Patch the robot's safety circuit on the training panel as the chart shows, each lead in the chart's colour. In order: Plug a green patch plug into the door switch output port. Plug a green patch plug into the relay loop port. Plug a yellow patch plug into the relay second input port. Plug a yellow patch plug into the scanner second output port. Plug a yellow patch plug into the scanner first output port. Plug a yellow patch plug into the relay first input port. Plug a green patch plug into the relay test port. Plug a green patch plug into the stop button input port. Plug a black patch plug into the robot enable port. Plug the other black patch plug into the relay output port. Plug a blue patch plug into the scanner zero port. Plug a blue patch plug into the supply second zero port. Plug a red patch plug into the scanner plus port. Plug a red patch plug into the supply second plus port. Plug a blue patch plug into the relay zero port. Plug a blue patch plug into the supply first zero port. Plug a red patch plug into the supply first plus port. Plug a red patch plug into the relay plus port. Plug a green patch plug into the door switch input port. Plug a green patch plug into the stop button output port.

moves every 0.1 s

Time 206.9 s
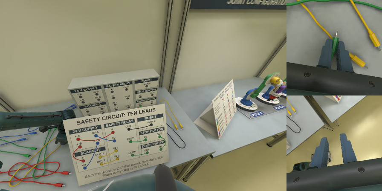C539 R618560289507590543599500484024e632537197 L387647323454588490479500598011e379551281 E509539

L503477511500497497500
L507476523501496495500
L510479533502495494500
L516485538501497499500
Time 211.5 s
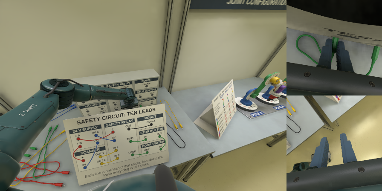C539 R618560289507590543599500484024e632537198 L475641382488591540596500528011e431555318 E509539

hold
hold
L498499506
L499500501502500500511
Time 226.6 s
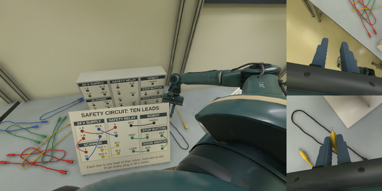C540 R536623349482587454407500536011e596547325 L371558229474590534580500560025e395548147 E463540

R435477509497531502500
R435477509496531503500e484497513
R435477510496530503500e484496512
R435478511497530503500e483497512
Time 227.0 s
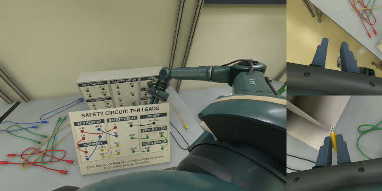C540 R508613353460584463432500573011e589546331 L371559229474590534580500560025e395548146 E463540

R439481511498531503500e485497510
R445484511499532503500
R455492511500532502500
R466499512500532501500
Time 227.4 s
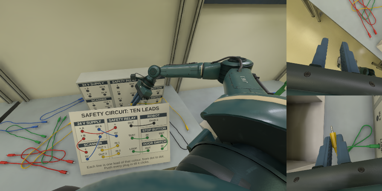C540 R485607357444581484472500596011e582545335 L371559229474590534580500560025e395548146 E463540

R476507512501532499500
R483512512501533498500
R487513512500533498500e486495507
R488513511499533497500
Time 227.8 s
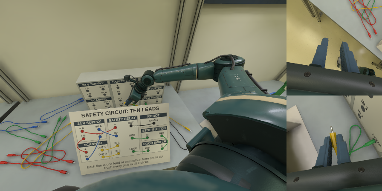C540 R476610362444582511519500598011e576544338 L371559228474590534580500560025e395548146 E463540

R488513511499534497500
R489514511499534497500
R489514510499534498500
R489513510499534498500
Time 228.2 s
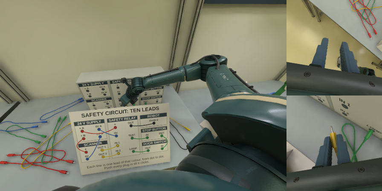C540 R471616367459585534563500578011e565547342 L371559228474590534580500560025e395548146 E463540

R489513509499533499500
R489513509498532499500e463510505
R491515508498530499500e463509503
R492516506498527499500e464510501
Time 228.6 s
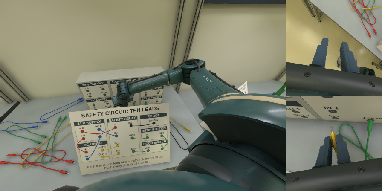C540 R467622371479586546591500541011e549551344 L371559228474590534580500560025e395548146 E463540

R494520504499521499500e472512499
R495523504499514500500e478512498
R498525503e488514497
R499523502500502500500e493512497
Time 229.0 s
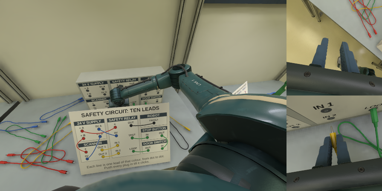C540 R465631372490587548598500519011e540556343 L371559229474590534580500560025e395548147 E463540

R500516501
R499510500
R500505500
hold
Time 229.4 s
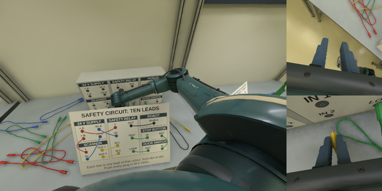C540 R464637373491587549598500519011e538559342 L371559228474590534580500560025e395548146 E463540

hold
hold
hold
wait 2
R500500501
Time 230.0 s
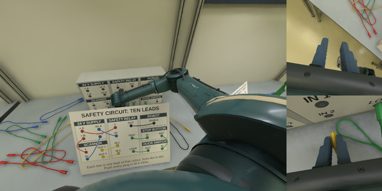C540 R464637373491587549598500519011e538559342 L371559228474590534580500560025e395548146 E463540

R499500504
R498500505
R498500505
R498500505501501501500
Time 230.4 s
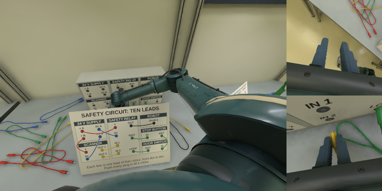C540 R464637375491587549598500519011e537559342 L371559228474590534580500560025e395548146 E463540

R498500506
R498500506
R499500506
R499500505
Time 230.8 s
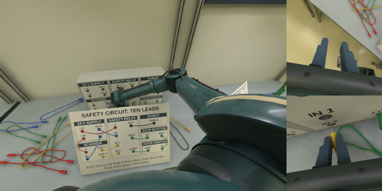C540 R463637377490586549598501518011e537560342 L371559228474590534580500560025e395548146 E463540

R499500505
R499500506
R499499507
R498499508
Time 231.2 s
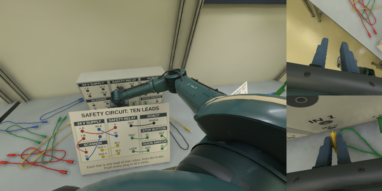C540 R463637379491587549598500518011e536560342 L371559229474590534580500560025e395548147 E463540

R498498509
R498498509
R498498510
R498498512
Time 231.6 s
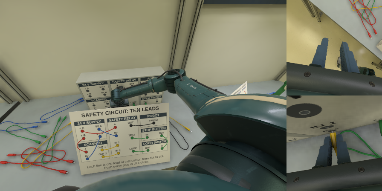C540 R463637380491587548598500518011e535560342 L371559229474590534580500560025e395548147 E463540

R497498513
R498498511
hold
R498498511
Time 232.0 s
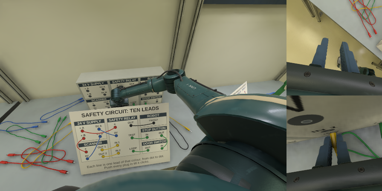C540 R462637381491588547598500518011e535560342 L371559229474590534580500560025e395549147 E463540

hold
hold
R499498506
R500498502503500501511
R500498501
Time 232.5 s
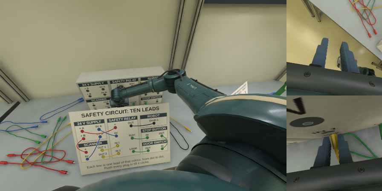C540 R463636381491587549598500518019e536560342 L371559228474590534580500560025e395548146 E463540

hold
hold
hold
hold
R501496498
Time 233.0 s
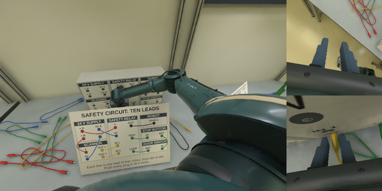C540 R463636381490586550598500518022e536560342 L371559228474590534580500560025e395548146 E463540

R501490495
R502480492499500500500e505486504
R504471489498500499503
R509460488496500499500
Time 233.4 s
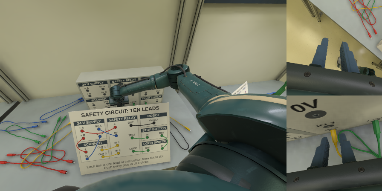C540 R463628378491587549598500518025e538555343 L371558228474590534580500560025e395548147 E463540

R515452488493500498500
R521447489489499498500
R526444490487498497500e528471501
R531445491489496497500
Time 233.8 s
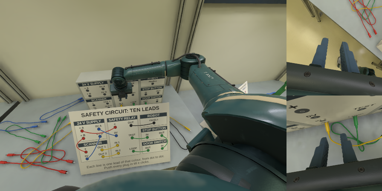C540 R472606373492593536598500520025e550544344 L371558229474590534580500560025e395548147 E463540

R535447490493494498500
R541452490498491499500
R546456491502489500500
R550461489503489501500
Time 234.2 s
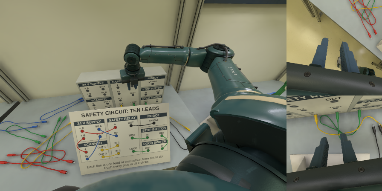C540 R489585369489594532595500532025e569537340 L371559228474590534580500560025e395548146 E463540

R553465487504489502500
R556469486504489501500
R557471485503489501500
R557473484502490501500
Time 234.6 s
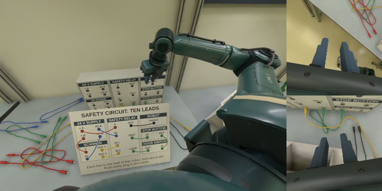C540 R512572362481592535588500547025e593538327 L371559228474590534580500560025e395548146 E463540

R556474484502491501500
R551476485502491501500
R544479487502492501500
R531485491501495500500
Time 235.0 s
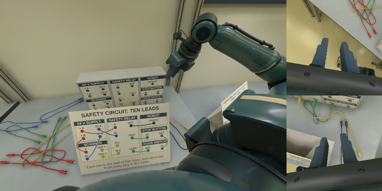C540 R534561356475590535582500558025e610543309 L371559228474590534580500560025e395548147 E463540

R519491495500497500500e508509486
R509496498500498500500e502506495
hold
hold
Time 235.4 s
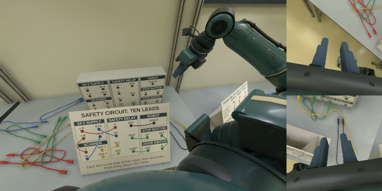C540 R539559354474590535580500560025e612546305 L371559228474590534580500560025e395548146 E463540

hold
R500502500500497500500
R500505500500492500500
R501510499500485501500
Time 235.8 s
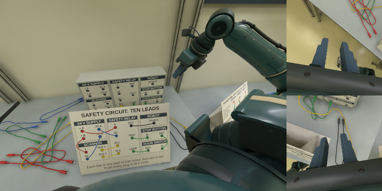C540 R539560354472590533576500565025e612546305 L371559229474590534580500560025e395548147 E463540

R502514497500479501500
R503518495500473501500
R504520493500469501500
R506521492500467501500e504509489
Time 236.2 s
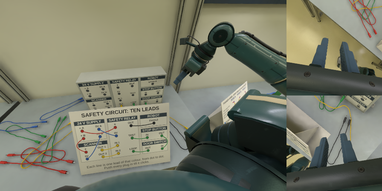C540 R540567352460590521547501588025e615549298 L371559228474590534580500560025e395548146 E463540

R507522491500466501500
R507522491500466501500
R508521491500467501500
R509521490501467501500
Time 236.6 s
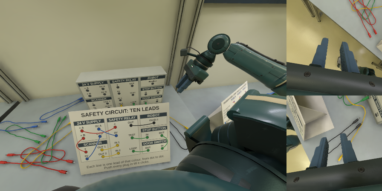C540 R543576348454589499499501600025e616550296 L371558228474590534580500560025e395548147 E463540

R509522490500467501500
R509522491500467501500e497499507
R510521491500467500500e495498511
R511521492500467500500e494497513
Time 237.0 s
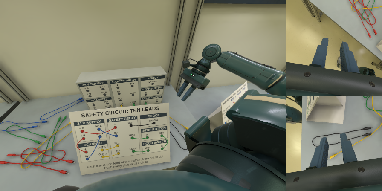C540 R547586344459588478452500588025e615550298 L371559229474590534580500560025e395548146 E463540

R511522491500467501500
R511522492500467501500
R511522492499466500500
R512521493499467500500
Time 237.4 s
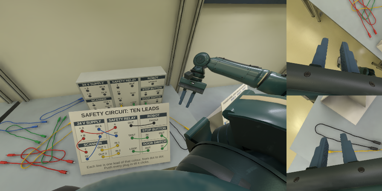C540 R552596341474588460416500554025e613547304 L371559228474590534580500560025e395548147 E463540

R512521493500467501500
R512522493500467501500
R512522494499467500500
R513522495499467500500
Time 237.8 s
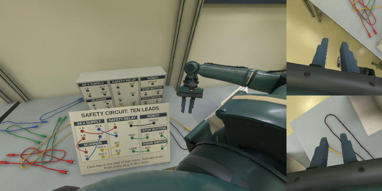C540 R557605338496587452400500508025e609545310 L371559228474590534580500560025e395548147 E463540

R513522497500467500500
R515524503500467500500
R516526509500467501500
R516529516500469501500
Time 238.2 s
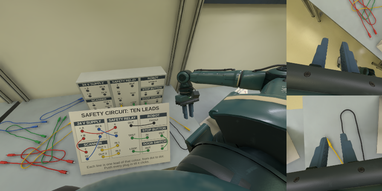C540 R564616339519587455408500460025e605544315 L371559228474590534580500560025e395548147 E463540

R516531520501473501500
R512527517501481500500
R507522510501488500500
R504519506501492500500e491495510 Le499500500
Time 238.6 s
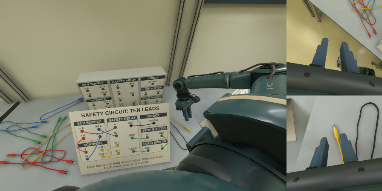C540 R569627346532587464425500434025e600545321 L371559228474590534580500560025e395548146 E463540

R502516504501495500500
R501511503
R501507499
hold
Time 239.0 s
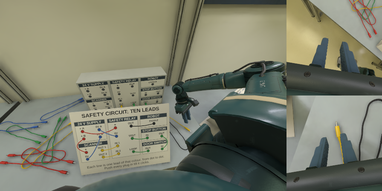C540 R570633347534588466428501431025e598544323 L371559228474590534580500560025e395549146 E463540

hold
hold
hold
R501505498
R502512496
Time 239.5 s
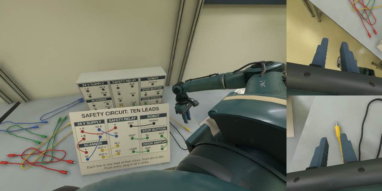C540 R570634346533588466428501431025e598545323 L371559228474590534580500560025e395549147 E463540

R504521493499501501500
R505527491
R504525492e496508503
R502519494e497508502
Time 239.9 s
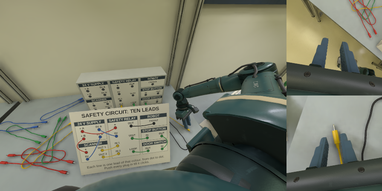C540 R571644343533588465427499431025e596546325 L371559228474590534580500560025e395549147 E463540

R501513496e498507501
R500509498
R500505499
hold
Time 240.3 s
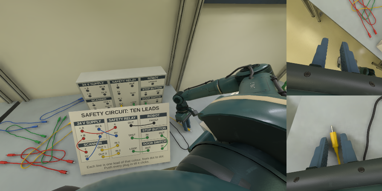C540 R572647342533588465427500431025e595548326 L371559229474590534580500560025e395549147 E463540

hold
R500501500500500501475
hold
hold
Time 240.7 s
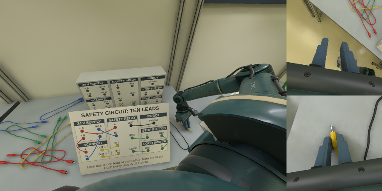C540 R572647342533588465427500431011e595548325 L371559228474590534580500560025e395549147 E463540

R499501498499500500500
hold
hold
hold
R501497500
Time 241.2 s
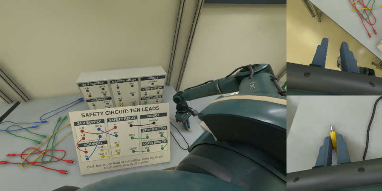C540 R572647342533588465427500431011e595548326 L371559228474590534580500560025e395549147 E463540

R500492500
R498484500500503500500
R494479501500506500500
R487479502500513500500
